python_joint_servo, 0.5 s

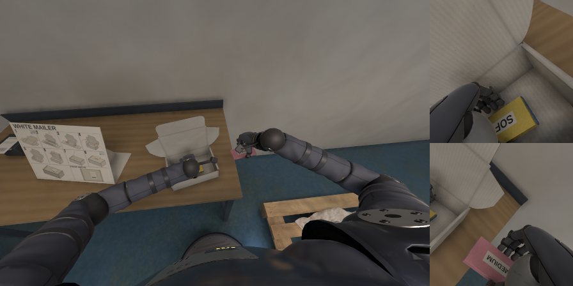R joints 24 54 -41 126 30 -74 47, 469 -220 971, 0 0 -100, 99 13 0, 49, tips 15 13 125, 21 79 125, 4 77 126, -13 76 122, -27 75 109. L joints 44 19 -82 91 9 -78 86, 505 22 831, 0 0 -100, -99 -12 0, 64, tips 15 -7 125, 21 -86 126, 4 -86 125, -12 -86 121, -28 -88 110. Torso joints 805. Base. Head -12 52. Camera 124 -16 1510, 61 -12 -78, -20 -98 0
right.servo_j([0.422, 0.939, -0.720, 2.195, 0.522, -1.287, 0.824])
right.gripper.move(0.049)
right.move_thumb(0.015, 0.013, 0.125)
right.move_index(0.021, 0.079, 0.125)
right.move_middle(0.004, 0.077, 0.126)
right.move_ring(-0.013, 0.076, 0.122)
right.move_little(-0.027, 0.075, 0.109)
left.servo_j([0.767, 0.324, -1.439, 1.593, 0.155, -1.366, 1.499])
left.gripper.move(0.064)
left.move_thumb(0.015, -0.007, 0.125)
left.move_index(0.021, -0.086, 0.126)
left.move_middle(0.004, -0.086, 0.125)
left.move_ring(-0.012, -0.086, 0.121)
left.move_little(-0.028, -0.088, 0.110)
torso.move(0.805)
base.move(0.000, 0.000, 0.000)
head.move(-0.202, 0.902)

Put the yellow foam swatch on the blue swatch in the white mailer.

right.servo_j([0.422, 0.939, -0.720, 2.194, 0.520, -1.287, 0.825])
right.gripper.move(0.048)
right.move_thumb(0.015, 0.015, 0.125)
right.move_middle(0.004, 0.076, 0.125)
right.move_ring(-0.013, 0.076, 0.121)
right.move_little(-0.027, 0.076, 0.109)
left.servo_j([0.834, 0.365, -1.401, 1.747, 0.234, -1.497, 1.470])
left.gripper.move(0.071)
left.move_thumb(0.015, -0.004, 0.125)
left.move_index(0.021, -0.090, 0.126)
left.move_middle(0.004, -0.090, 0.125)
left.move_ring(-0.012, -0.089, 0.121)
left.move_little(-0.028, -0.091, 0.108)
